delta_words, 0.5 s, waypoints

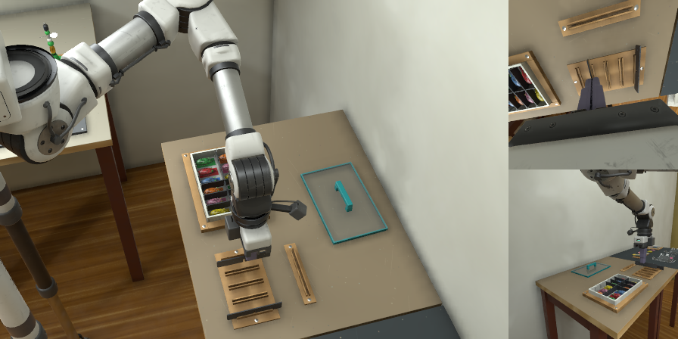R -3 1004 653, -1 100 0, 26 0 -97, 1. Base. Camera 1071, 0 76 65, 100 0 0

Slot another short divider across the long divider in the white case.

R left 42 down 1 away 197 tipleft 3 close 1 B500500500
